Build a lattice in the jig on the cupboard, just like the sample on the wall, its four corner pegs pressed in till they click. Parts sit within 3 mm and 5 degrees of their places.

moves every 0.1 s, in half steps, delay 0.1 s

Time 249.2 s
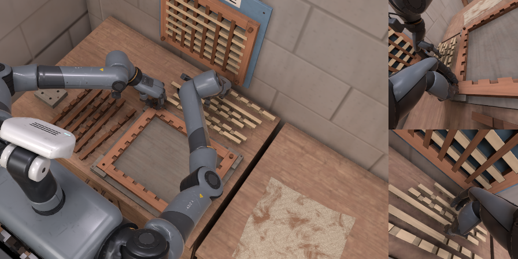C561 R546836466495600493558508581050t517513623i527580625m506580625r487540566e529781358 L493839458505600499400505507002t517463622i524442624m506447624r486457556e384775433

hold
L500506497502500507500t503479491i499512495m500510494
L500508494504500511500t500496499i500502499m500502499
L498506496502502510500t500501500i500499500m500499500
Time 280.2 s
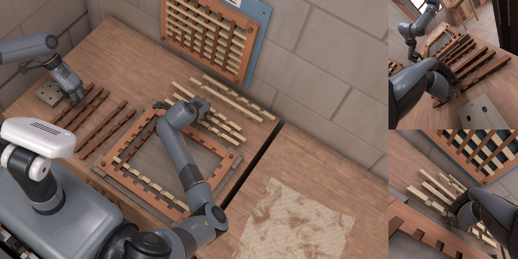C561 R530844451504600505558494581008t516534623i524558625m506559624r487541564e534797339 L421840462504600497419505558018t516471624i525436625m506436625r487460566e353754419

R500434497500498500500e520480501
R498432490500486500500r500500497
R493444481497474500500
R491468477497466500500r500501497
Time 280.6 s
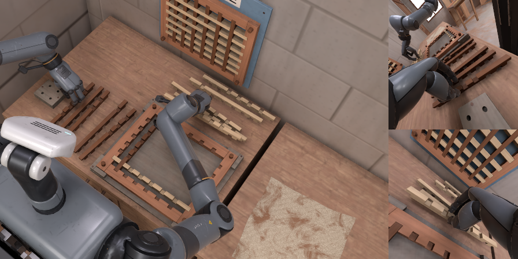C561 R529831449504600505552494585007t516535623i524558625m506559624r487541560e539793337 L421839462504600497419505558018t516471624i525436625m506436625r487460566e353754419

R491488477497464500500
R491498474497462500500
R491498474497462500500r500501498
R488500474497462500500
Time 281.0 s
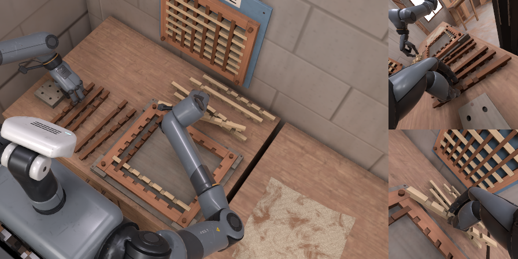C561 R527828444503600504527495596007t516535623i524558625m506559624r487542558e545792331 L421840462504600497419505558018t516471624i525436625m506436625r487460566e353754419

R488500474499462502500
R490500475499462502500
R490498475497462500500e527476481
R490498475497462500500
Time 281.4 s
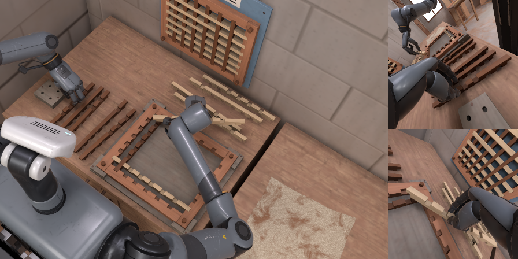C561 R525828439502600503499497600007t516535623i524558625m506559624r486542556e550788326 L421840462504600497419505558018t516471624i525436625m506436625r487460566e353754419

R491498474497462500500
R491500474497462500500
R490500475497464500500
R490500475496464502500t507536481
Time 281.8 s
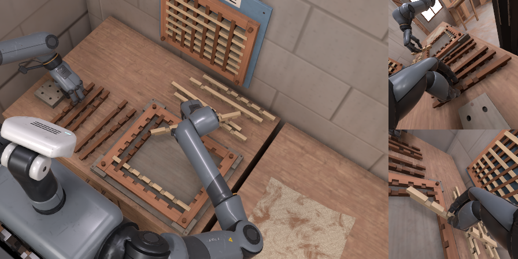C561 R522828433502600502471498596007t516535623i524558625m506559624r486542556e554784323 L421840462504600497419505558018t516471624i525436625m506436625r487460566e353754419

R490498475496462502500
R490498475497462500500
R490498475497462500500
R490498475497462500500
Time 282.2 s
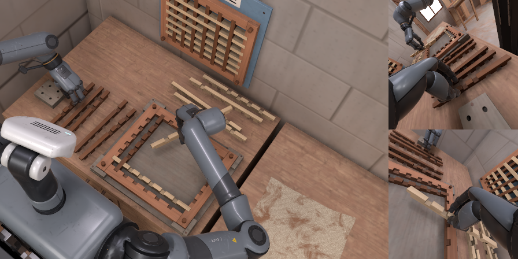C561 R520828428501600500445500584007t516535623i525558625m506559624r486542556e557780322 L421840462504600497419505558018t516471624i525436625m506436625r487460566e353754419

R491500474497462500500
R490500475497462500500
R490498475497462500500
R490498475498462499500
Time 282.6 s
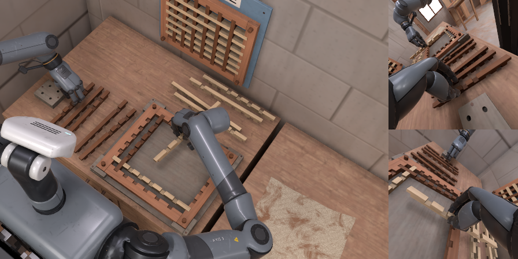C561 R518828422501600499424502565007t516535623i525558625m506559624r486542556e558777323 L421839462504600497419505558018t516471624i525436625m506436625r487460566e353754419

R490500475498462499500
R488500474498462499500
R488498474498462499500
R488498474500464497500
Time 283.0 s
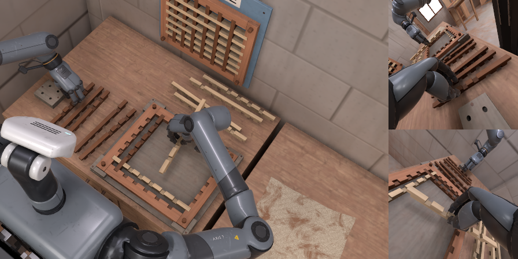C561 R515828417503600499409503541007t516535623i525558625m506559624r486542556e558776324 L421840462504600497419505558018t516471624i525436625m506436625r487460566e353754419

R490498475500464497500
R489500472498462499500t508536482i498478490
R491500474498462499500
R490500475500462497500
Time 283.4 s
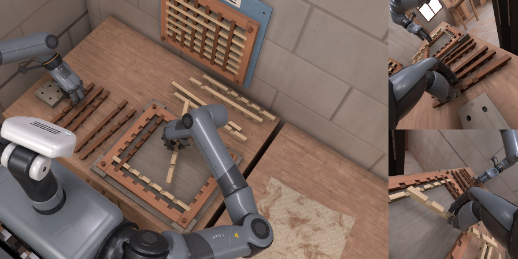C561 R513827411505600500401505514007t517535623i525559625m506559624r486542556e557776326 L421840462504600497419505558018t516471624i525436625m506436625r487460566e353754419

R488500474500462497500
R488500474500462497500
R488500474500462497500
R488498474500464497500
